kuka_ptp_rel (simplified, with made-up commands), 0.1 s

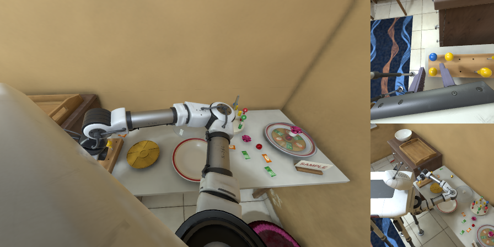R joints -16 93 -76 128 -84 65 8, 213 449 922, -42 38 -82, 67 74 0, 36. Torso joints 536. Base. Head 34 44. Camera 238 46 1331, 60 40 -69, 56 -83 0

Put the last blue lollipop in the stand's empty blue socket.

PTP_REL {A1 -1.41, A2 -0.38, A3 -1.62, A4 -0.74, A5 -1.73, A6 -0.93, A7 0.58}
